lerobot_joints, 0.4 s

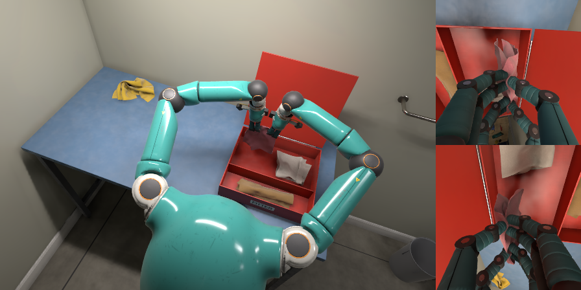R joints 127 57 -80 95 -78 82 66, 543 -68 207, 23 13 -96, -97 -1 -23, 0, tips 0 -11 144, 12 5 145, -12 3 147. L joints 125 45 -73 87 -82 87 71, 543 -3 208, 22 -13 -97, 97 -1 23, 0, tips 0 7 143, 12 -9 145, -12 -6 147. Torso joints 418. Base. Camera -243 -47 1053, 59 15 -79, 34 -94 7
{"right_j1.pos": 127.3, "right_j2.pos": 56.8, "right_j3.pos": -79.7, "right_j4.pos": 95.1, "right_j5.pos": -77.6, "right_j6.pos": 82.2, "right_j7.pos": 65.6, "right_grip.pos": 0, "right_thumb_x.pos": 0.0, "right_thumb_y.pos": -11.1, "right_thumb_z.pos": 144.1, "right_index_x.pos": 11.5, "right_index_y.pos": 5.4, "right_index_z.pos": 144.6, "right_middle_x.pos": -11.5, "right_middle_y.pos": 2.7, "right_middle_z.pos": 147.0, "left_j1.pos": 125.4, "left_j2.pos": 44.7, "left_j3.pos": -73.3, "left_j4.pos": 87.5, "left_j5.pos": -82.1, "left_j6.pos": 86.9, "left_j7.pos": 70.6, "left_grip.pos": 0, "left_thumb_x.pos": 0.0, "left_thumb_y.pos": 6.8, "left_thumb_z.pos": 143.2, "left_index_x.pos": 11.5, "left_index_y.pos": -8.7, "left_index_z.pos": 144.8, "left_middle_x.pos": -11.5, "left_middle_y.pos": -6.3, "left_middle_z.pos": 147.0, "t1.pos": 417.8, "forward.pos": 0.0, "left.pos": 0.0, "turn_left.pos": 0.0}

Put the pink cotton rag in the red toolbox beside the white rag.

{"right_j1.pos": 124.5, "right_j2.pos": 56.7, "right_j3.pos": -81.4, "right_j4.pos": 95.8, "right_j5.pos": -86.0, "right_j6.pos": 76.0, "right_j7.pos": 66.0, "right_grip.pos": 0, "right_thumb_x.pos": 0.0, "right_thumb_y.pos": 1.2, "right_thumb_z.pos": 138.3, "right_index_x.pos": 11.5, "right_index_y.pos": -1.6, "right_index_z.pos": 141.2, "right_middle_x.pos": -11.5, "right_middle_y.pos": -10.6, "right_middle_z.pos": 140.4, "left_j1.pos": 123.1, "left_j2.pos": 44.2, "left_j3.pos": -75.6, "left_j4.pos": 88.0, "left_j5.pos": -90.5, "left_j6.pos": 80.9, "left_j7.pos": 70.8, "left_grip.pos": 0, "left_thumb_x.pos": 0.0, "left_thumb_y.pos": -2.3, "left_thumb_z.pos": 138.7, "left_index_x.pos": 11.5, "left_index_y.pos": -2.2, "left_index_z.pos": 142.1, "left_middle_x.pos": -11.5, "left_middle_y.pos": 6.4, "left_middle_z.pos": 141.0, "t1.pos": 417.8, "forward.pos": 0.0, "left.pos": 0.1, "turn_left.pos": 0.0}
